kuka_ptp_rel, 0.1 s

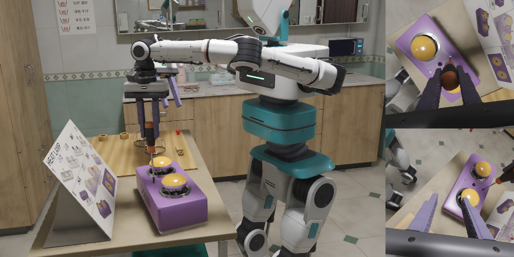R joints 108 64 -92 110 -54 74 -58, 409 -157 306, -1 57 -82, 97 21 14, 50. L joints 109 -2 -107 46 -65 92 97, 567 11 267, 1 1 -100, 78 -62 0, 31. Torso joints 389. Base. Camera 955 1045 625, -44 -85 -30, -88 47 -4

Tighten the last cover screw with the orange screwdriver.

L: PTP_REL {A1 -0.06, A2 -0.33, A3 -0.34, A4 -0.75, A5 0.46, A6 0.23, A7 4.87}
L: GRIP(0.5)
